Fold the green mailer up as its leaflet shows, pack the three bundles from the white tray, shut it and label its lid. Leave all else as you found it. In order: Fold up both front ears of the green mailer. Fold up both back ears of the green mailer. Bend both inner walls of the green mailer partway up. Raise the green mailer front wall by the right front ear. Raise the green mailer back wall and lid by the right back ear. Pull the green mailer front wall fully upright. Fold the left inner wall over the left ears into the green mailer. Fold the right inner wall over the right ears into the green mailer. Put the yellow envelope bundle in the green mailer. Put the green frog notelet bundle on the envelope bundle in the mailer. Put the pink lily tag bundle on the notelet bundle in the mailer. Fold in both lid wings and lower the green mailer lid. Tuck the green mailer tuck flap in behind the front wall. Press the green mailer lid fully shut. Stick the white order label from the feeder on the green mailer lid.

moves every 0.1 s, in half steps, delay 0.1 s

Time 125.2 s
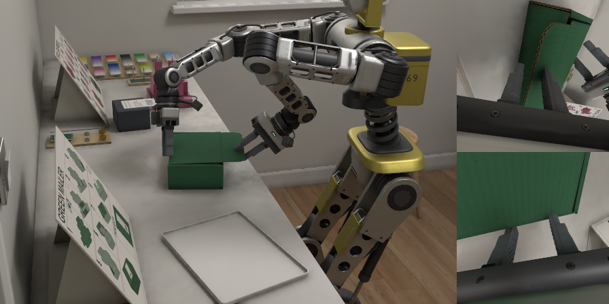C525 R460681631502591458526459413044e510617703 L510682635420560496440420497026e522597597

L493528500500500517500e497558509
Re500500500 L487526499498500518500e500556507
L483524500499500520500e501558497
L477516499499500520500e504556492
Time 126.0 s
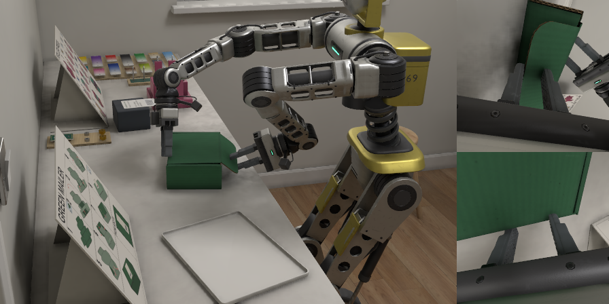C525 R459681631500591458526459413045e510617703 L505687635407537497463407499026e521617597

R508498497 L480462499499498503500
L476460497
R511498498 L473462497
R512498496 L472464498
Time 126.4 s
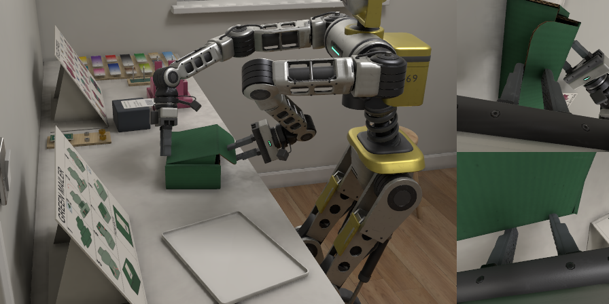C525 R458681631500590457526459413046e510617703 L503679635407536497464407499027e521611595

R512498496 L469466497
R512498496 L469472497499500496500
L471482496500500490506
R512500496 L476494497500498478500e504460471
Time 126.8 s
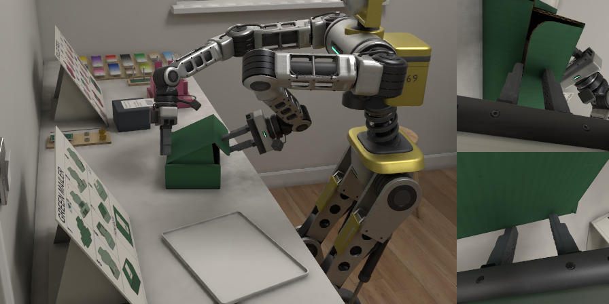C525 R458680631500590457526458413045e510616703 L498673635408539497461408499033e521604590

L483502497500498468500e506456462
L489502498501500463500
L492504498501500463500
L494508499502500467500
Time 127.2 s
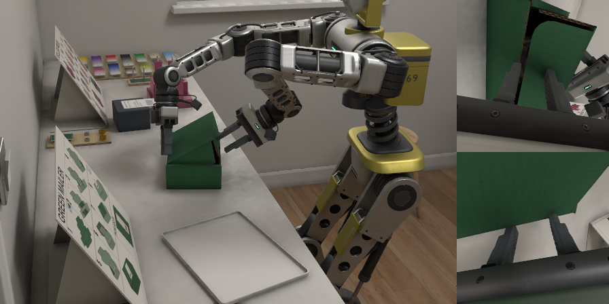C525 R459680631500590457526459413045e510616703 L497673635419558497442419498033e522598585

L499516498501498470500
R508504497 L504520499502498474500
L509524499501500480500
R508506497 L514528500500500483500
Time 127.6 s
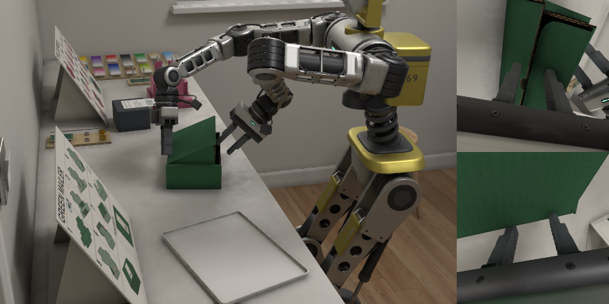C525 R459680631500590457526459413045e510616703 L499678635433574497426433498033e524595579

L517526500501500484500
R506506498 L524508500e501498504
R503506498 L527492501
R500502500500500500500 L520490501
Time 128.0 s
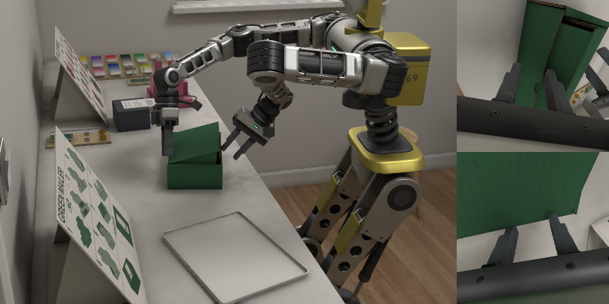C525 R460681631501591458526459413044e510616703 L503680635438579498421438497034e523596578

hold
hold
hold
R494474512508492512500e497468509 L503478501499500491466
R485448525518486522489 L506458501500500483500
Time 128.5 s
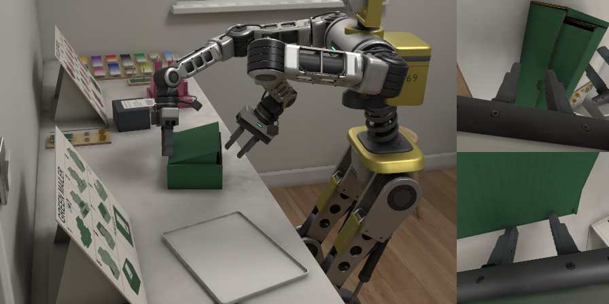C525 R459681631501591458527460413045e510614703 L505679635439579498421439497034e524594578

R484440540520484525500 L503454501501498480500
R486454553520482525500 L494460502501498480500
R486472558520482525500 L482470505501500480500
R489484554520482525500 L474478508501500480500
